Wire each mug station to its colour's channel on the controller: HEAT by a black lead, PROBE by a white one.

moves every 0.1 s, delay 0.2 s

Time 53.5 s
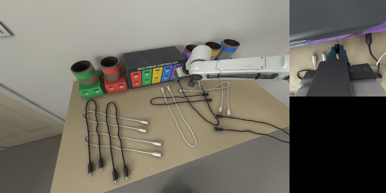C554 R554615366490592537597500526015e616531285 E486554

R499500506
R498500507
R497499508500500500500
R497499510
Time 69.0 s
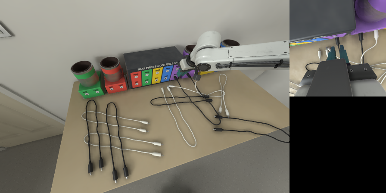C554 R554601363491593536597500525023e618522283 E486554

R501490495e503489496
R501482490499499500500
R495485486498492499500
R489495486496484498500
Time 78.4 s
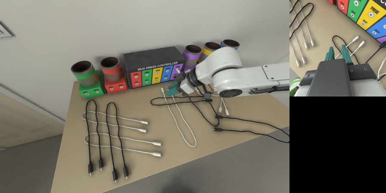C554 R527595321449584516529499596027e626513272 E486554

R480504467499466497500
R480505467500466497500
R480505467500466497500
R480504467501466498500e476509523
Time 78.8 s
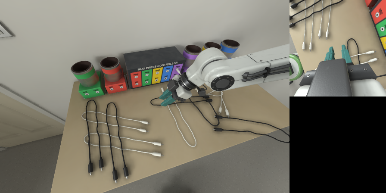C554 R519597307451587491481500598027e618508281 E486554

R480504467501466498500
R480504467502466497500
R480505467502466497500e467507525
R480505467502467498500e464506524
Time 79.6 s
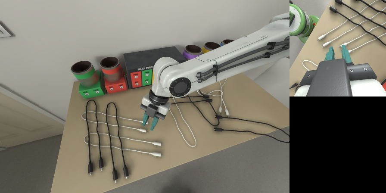C554 R501601280483590461408499539027e591515300 E486554

R479505464503468499500
R476505461503470500500e441506513
R474506457502473500500e438507510
R473508456502478500500e439510506
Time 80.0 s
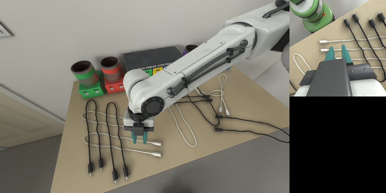C554 R492603265502592461400500494027e568517307 E486554

R474509457501485501500e444512501
R480511467500492501500e457512498
R487511478500497500500
R494507490
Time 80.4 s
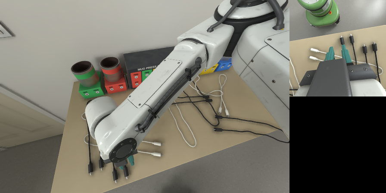C554 R482607249511593464405500470027e545522309 E486554

R498502496
R500500500500500501500
hold
hold
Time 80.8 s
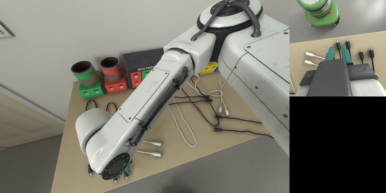C554 R480610246511593464405500470027e542523309 E486554

R500509500
R500520499500499500500
R500526499
R500526500
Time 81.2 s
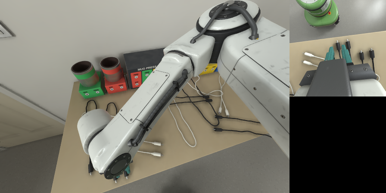C554 R480614246511593464405500469027e542527309 E486554

R500521500
R500515500e496507499
R501508500e497503499
R500502500
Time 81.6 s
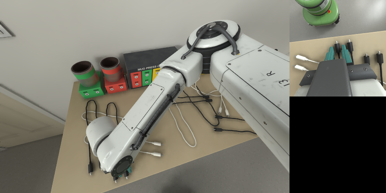C554 R480623246512593464405500469027e540533308 E486554

hold
R500499500500500500473
hold
hold
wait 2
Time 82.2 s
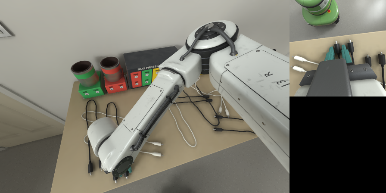C554 R480623246512593464405500469027e540533308 E486554

hold
hold
hold
hold
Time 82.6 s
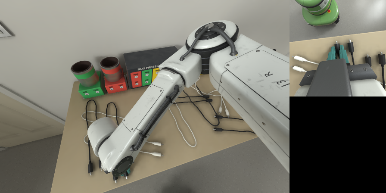C554 R480623246512593464405500469015e540533308 E486554

hold
R500488501
R498477505500501500500
R495469516500508500500
R491469527500517500500e522476502
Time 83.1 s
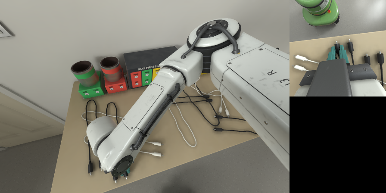C554 R480617248511593464405500470015e541530309 E486554

R489476533500525500500e527480502
R488486533500530500500e527489501
R490494531500533500500e526496500
R491496528500534500500e527497500
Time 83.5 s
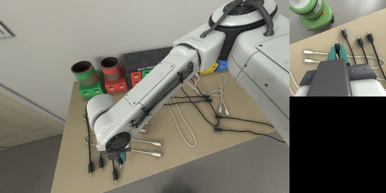C554 R476609259499593463400500501015e551523309 E486554

R492496526500535500500e522497499
R492498525500535500500e521497499
R492499525500534500500e519498499
R492499525500534500500
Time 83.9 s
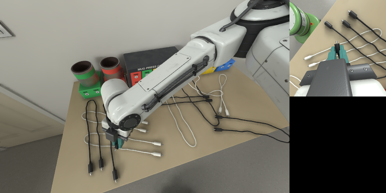C554 R472608271482593467413500549015e561521309 E486554

R492499525500534500500
R492499524501534500500
R492499525501535500500
R492500525500535501500e509513499
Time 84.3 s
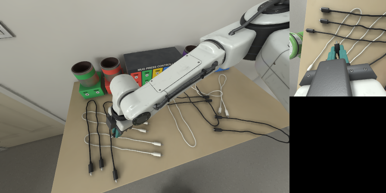C554 R469608281469593480446500584015e567524308 E486554

R492500525500535501500
R492500524500534500500
R491500525500534500500
R491500525500535500500
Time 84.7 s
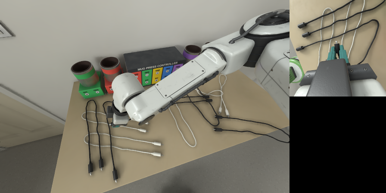C554 R466607292462593497493500600015e570530308 E486554

R492500525500535500500e489518500
R492500525501535500500e486513501
R492501525501534500500e482513501
R492502524500534500500e480512501
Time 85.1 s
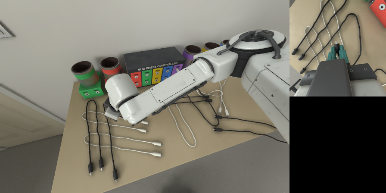C554 R463608302466593516542500591015e566537308 E486554

R492501526500535500500
R491502528500535500500
R489504532500533500500
R488506536501531500500e471508498
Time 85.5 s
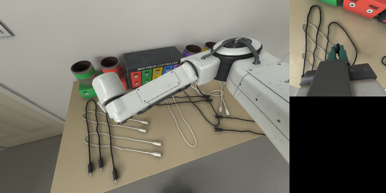C554 R459608313478593530580500560015e556542308 E486554

R487510541501525500500e473507497
R487513543501516500500e476506497
R490513536500508500500e484505497
R493509525e490504498
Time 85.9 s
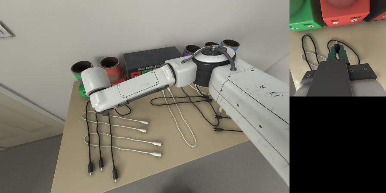C554 R454613330490593536596499527016e545546307 E486554

R497504513e496502499
Re500501500
hold
hold
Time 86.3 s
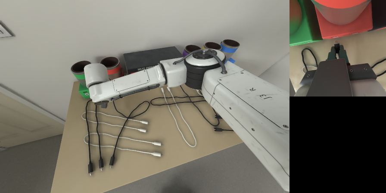C554 R452615337491593536597500525016e542547307 E486554

hold
R500500500
R499500502
R499500504
R499499505
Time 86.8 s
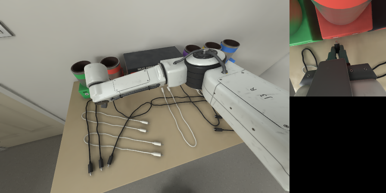C554 R452615337491593536597500525016e542547307 E486554

R499499505
R498499505
R499499505
R499500506
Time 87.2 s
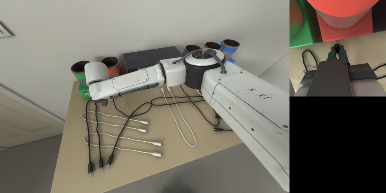C554 R452615339491593536597500525016e541547307 E486554

R498500508
R498499509
R497500510
R497500512
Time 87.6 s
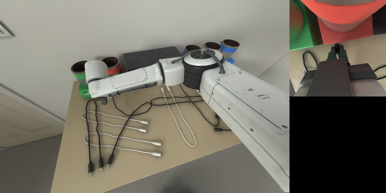C554 R451615341491593535597499525015e540547307 E486554

R496500513
R497500512
R497499512
hold
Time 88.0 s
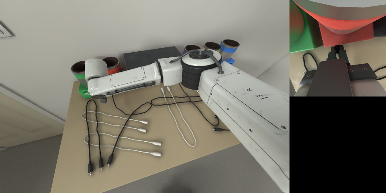C554 R451615342492594534597499525015e539547307 E486554

hold
R497499510
R498499506e502499500
R499499505e502497501
hold
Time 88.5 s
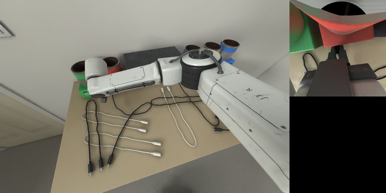C554 R451615342492594534597499525015e539547307 E486554

hold
hold
R500499502
R500499500502500501512
hold
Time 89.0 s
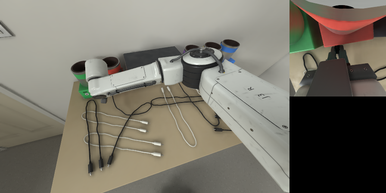C554 R451615342491593535597500525015e540546307 E486554

R500499499
hold
hold
hold
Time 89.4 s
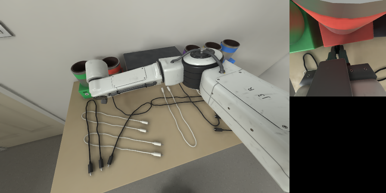C554 R451615342491593536597500525016e540546307 E486554

R501498499
R502489493
R503480485500499500500
R506475470500494500500
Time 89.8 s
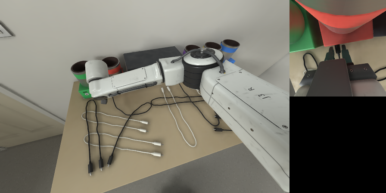C554 R451615341491593536597500525027e541545307 E486554

R508478458500488500500e520488504
R508486455500478500500e523487504
R506495458500470500500
R506500463500465500500
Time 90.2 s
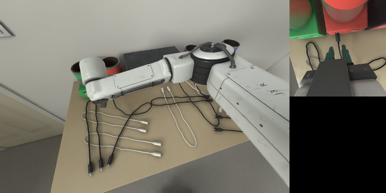C554 R453605328486592535593500537027e548541309 E486554

R505500467500464500500e523493501
R505501470499464499500
R504501471499464499500
R504500471499464500500e514489500
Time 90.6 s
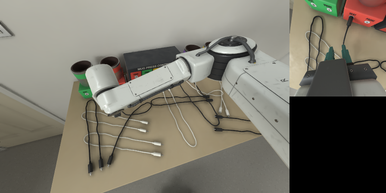C554 R456604313471592525564500577027e558538309 E486554

R504501471500464500500e511488500
R504501471500464500500e508488500
R504501471500464500500e502486501
R504500471500464500500e498484501
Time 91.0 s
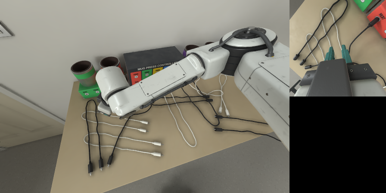C554 R457606301463593507517499599027e563534309 E486554

R504500471500464500500
R504498471500464500500
R505502471499464499500
R504500471499464500500
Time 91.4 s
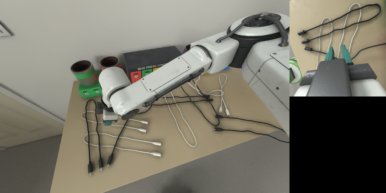C554 R459605289464593488466499594027e561528309 E486554

R504500470500464500500
R505500469500464500500
R505500467500464500500
R505501463500467500500e474496499
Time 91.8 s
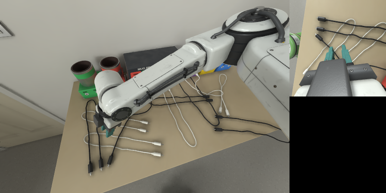C554 R460606276475593472424500565027e555527309 E486554

R506503459500472500500e473497499
R505507464500482500500e479503499
R504509475500491500500
R503508487
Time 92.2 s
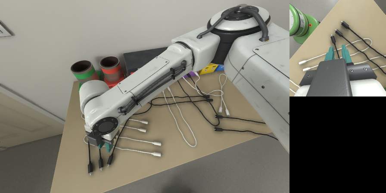C554 R462607261490593464404500526027e546528309 E486554

hold
hold
hold
hold
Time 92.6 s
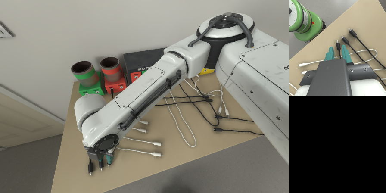C554 R463610256491593463402500522027e544529309 E486554

R499510500
R499520500
R500526499
R501526499e497514499
R500522500
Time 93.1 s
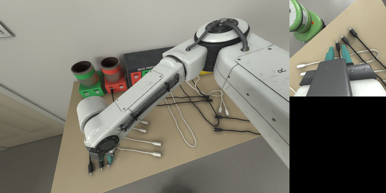C554 R463615256492593463403500522027e543534309 E486554

R500515500
R500507500
hold
R500500500
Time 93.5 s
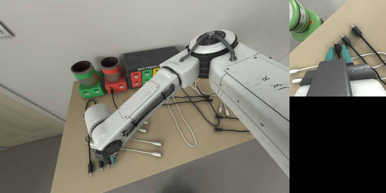C554 R463623256492593463402500522027e542537308 E486554

R500500500500500500473
hold
hold
R500499499
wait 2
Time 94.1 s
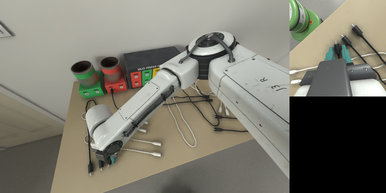C554 R463623256491593463402500522021e542538308 E486554

hold
hold
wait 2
R501488502
R502476506500501500500
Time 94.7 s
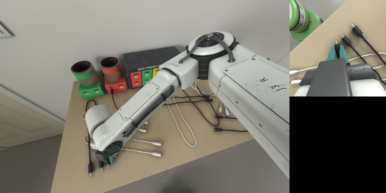C554 R463623256491593463402500522016e542538308 E486554

R506468517500507500500
R511469528500515499500e531475504
R514476536500523500500e540480502
R514486537500529500500e544489500
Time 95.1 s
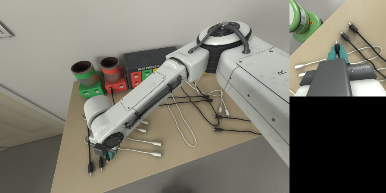C554 R465612262488593464405500532016e550530309 E486554

R514494535500533500500e543494498
R513497532500534500500e537496496
R511497530500534500500
R511497530500534500500
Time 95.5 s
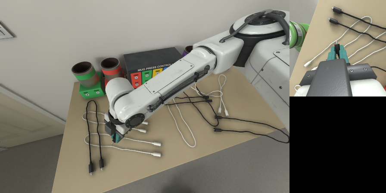C554 R471609277473593473429500570016e567527308 E486554

R511498530500534500500
R511500530500534500500
R511500530500534500500
R511500530500535500500
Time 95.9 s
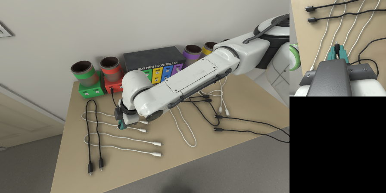C554 R476607290464593489471500596016e580530306 E486554

R511500530501535500500e516514494
R511500530501534500500
R512500530500534500500
R511500530500534500500
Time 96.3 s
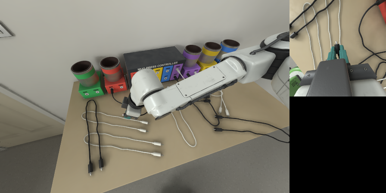C554 R481607302463593508520500598016e587536303 E486554

R511500530500535500500e501513498
R511501530500535500500
R512502530500534500500
R512502531500534500500
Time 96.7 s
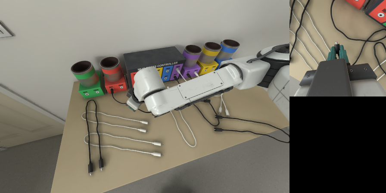C554 R486608315471593524564500576016e588542302 E486554

R512504536500533500500e490508502
R511507542501531499500
R507511546501523499500
R501514546500515500500
